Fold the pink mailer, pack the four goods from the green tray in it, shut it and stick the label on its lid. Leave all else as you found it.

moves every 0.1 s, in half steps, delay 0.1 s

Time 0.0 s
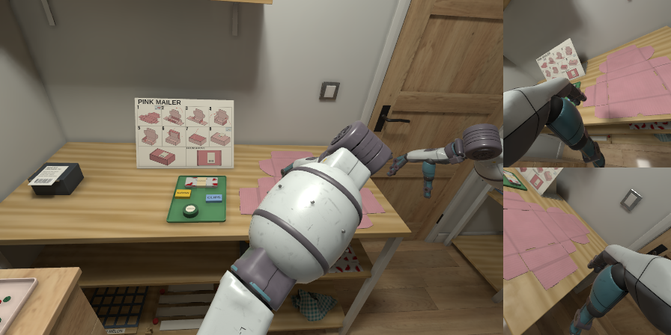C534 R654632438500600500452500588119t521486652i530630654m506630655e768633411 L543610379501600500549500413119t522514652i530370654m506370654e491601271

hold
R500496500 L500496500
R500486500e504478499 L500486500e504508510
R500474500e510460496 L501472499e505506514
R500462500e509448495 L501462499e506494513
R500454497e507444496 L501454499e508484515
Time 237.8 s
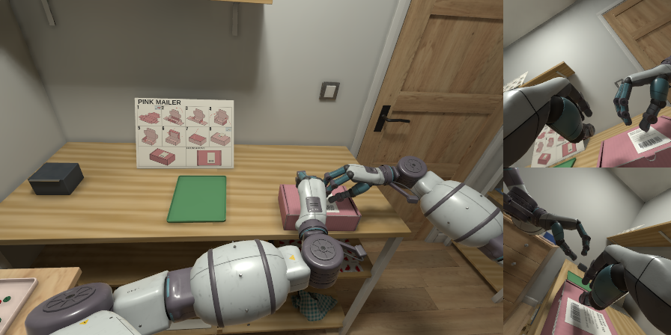C534 R574628409433575500425433500019t521536655i530575654m506575655e689626322 L546616393501556583508582444017t521461654i530423654m505423654e437616298

hold
Rt500503499
hold
hold
R499500499 L497500497
L497500497
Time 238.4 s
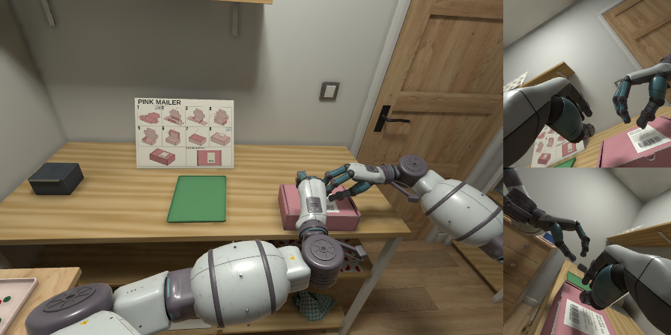C534 R574628409433574500426433500015t521540653i530575654m506575655e689626322 L546616393501556583508582444017t521461654i530423654m505423654e437616298

hold
R499502501
hold
R500502503
R499506533
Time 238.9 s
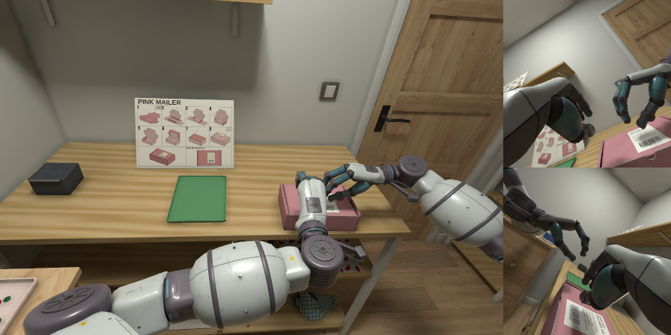C534 R574628409433574500426433500015t521540653i530575654m506575655e689626322 L546616393501556583508582444017t521461654i530423654m505423654e437615298

R496512573
R491518596
R491522596e437478558
R495526566
R498526528
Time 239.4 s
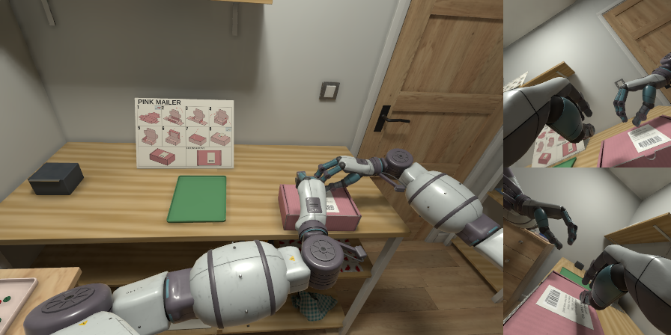C534 R572633428432574499426432500015t521540653i530575654m506575655e674623335 L546616393501556583508582444017t521461654i530423654m505423654e437615298

R501532504
R501530499
R500526500 L500500500
hold
Rt500491502
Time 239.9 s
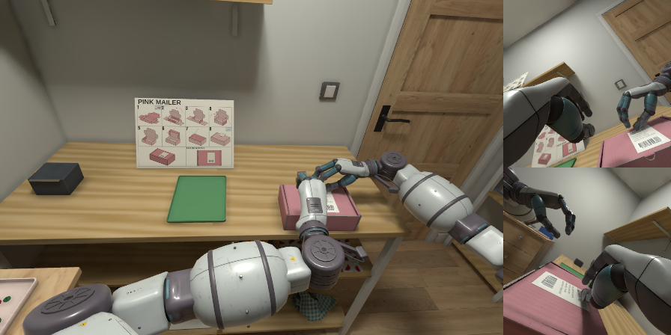C534 R573638430433574500426433500006t522549651i530575654m506575655e673625334 L546616392501556583508582444017t521461654i530423654m505423654e437615298

Rt499488503
Rt499486504
Rt499484504
Rt499483504
R497514500t499481504
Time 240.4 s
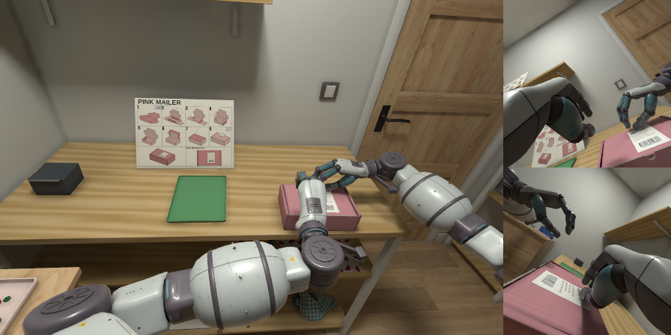C534 R573638430433574500426433500007t522548651i530575654m506575655e673625334 L546616392501556583508582444017t521461654i530423654m505423654e437615298

R497512500t498479504i500501500m500501500 Lt500501500i500499500m500499500
R510486499t498473504i500505500m500505500 L490496504t500504500i500495500m500496500
R527452497t498467503i500508500m500508499 L476488506t500508500i500492500m500492500
R555438496t499466501i500510500m500510500e547472496 L467482505t500510500i500490500m500490500
R578444492i500511500m500511500e556470488 L469482504t500511500i500489500m500489500
R591454491t501500499i500510500m500510500e556474482 L469482501t500509500i500491500m500491500
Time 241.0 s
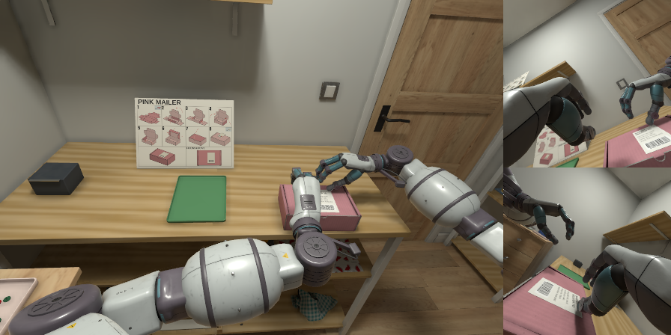C534 R580629430433574500426433500050t520514654i530584654m506585654e681620333 L541613393501556583508582444035t521470654i530414654m505414654e432612294

R591458491t501509500i500507500 L469484504
R590460493t501511500 L467486505
R590460493 L466484506
R591460491e546472483 L466484504e475472484
R588460491e545470484 L469484504
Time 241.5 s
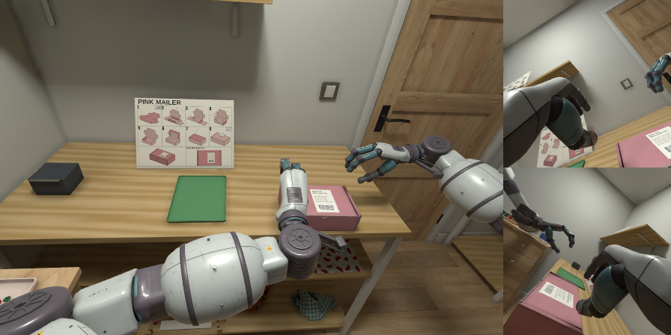C534 R605617427433574500426433500051t522522654i530593654m506593654e694614328 L532609394502556583508582444050t521477654i530407654m505407654e426605289

R560472495 L480490502
R523490499 L492496499
R501502501 L499502501
hold
hold
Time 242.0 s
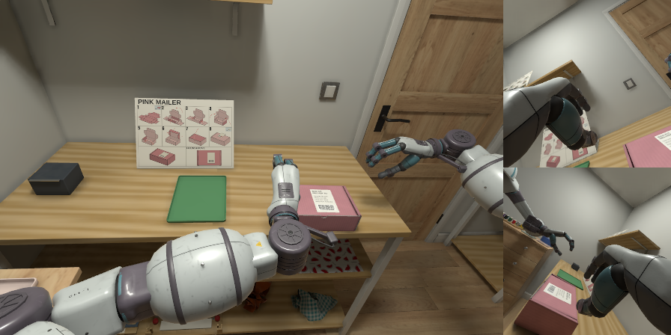C534 R615612427433574500426433500051t522522654i530593654m506593654e698612327 L528607395502556583508582444050t521477654i530407654m505407654e424603288

hold
hold
L501500499
L501500499
hold
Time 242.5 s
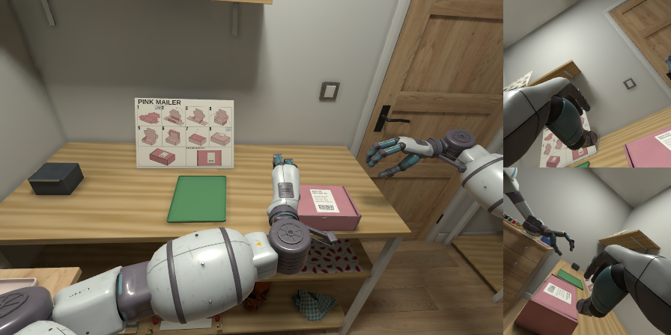C534 R615612427433574500426433500051t522522654i530593654m506593654e698612327 L529607394502556583508582444050t521477654i530407654m505407654e424603288

hold
hold
hold
hold
hold
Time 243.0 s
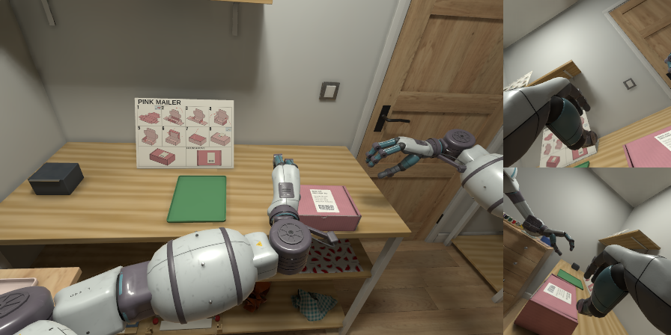C534 R615612427433574500426433500051t522522654i530593654m506593654e698612327 L529607394502556583508582444050t521477654i530407654m505407654e424603288

done
